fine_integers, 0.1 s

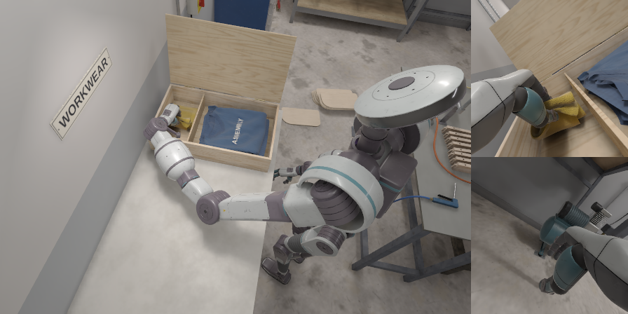R 351 -294 382, 17 9 -98, 88 43 20, 64, tips 21 16 153, 30 100 155, 5 101 155. L 862 109 959, 22 -39 -90, -45 77 -44, 4, tips 27 -39 155, 30 -65 155, 8 -63 154. Base. Camera 32 710 2146, 32 -45 -84, -75 -66 6
35139,-29444,38198,16110,25682,2615,6381,2113,1619,15332,3008,10014,15461,530,10066,15472,86166,10944,95866,-7720,28499,-6702,447,2670,-3916,15466,2996,-6520,15520,758,-6285,15388,0,0,0

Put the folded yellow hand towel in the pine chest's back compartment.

35141,-29443,38196,16110,25682,2615,6380,2123,1593,15332,3004,10028,15462,533,10074,15474,86073,11013,95656,-7721,28542,-6520,46,2578,-7996,13767,2835,-4019,14334,719,-5152,14777,-20,-4,1
